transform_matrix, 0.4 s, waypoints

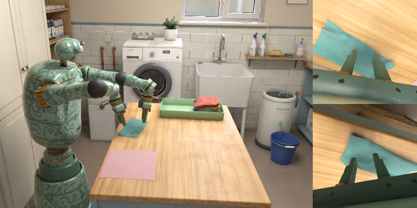R 442 -67 64, 27 1 -96, -45 88 -12, 37. L 560 -11 64, -14 -2 -99, 18 -98 -1, 37. Base. Camera 703 -1603 778, -4 93 -36, 100 5 1
right matrix: -0.850 -0.455 0.267 0.442 -0.469 0.883 0.012 -0.067 -0.242 -0.115 -0.964 0.064; gripper: 0.037
left matrix: 0.973 0.181 -0.142 0.560 0.180 -0.983 -0.019 -0.011 -0.143 -0.007 -0.990 0.064; gripper: 0.037
base: 0.000 0.000 0.000

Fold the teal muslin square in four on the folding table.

right matrix: -0.949 -0.065 0.308 0.445 -0.061 0.998 0.021 -0.040 -0.309 0.001 -0.951 0.056
left matrix: 0.984 0.054 -0.169 0.540 0.051 -0.998 -0.021 -0.033 -0.170 0.012 -0.985 0.059
